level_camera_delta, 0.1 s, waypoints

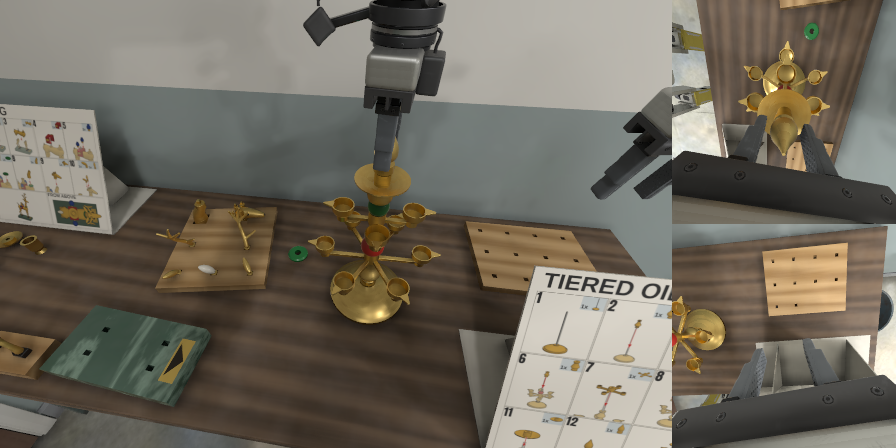R 373 218 283, 0 98 17, 100 0 1, 48. L 66 187 323, 0 100 0, 30 0 95, 44. Base. Head 8 45. Camera 530, 0 71 71, 100 0 0

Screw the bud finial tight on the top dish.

R500500499500500500501 L500501501500500500460 E503500
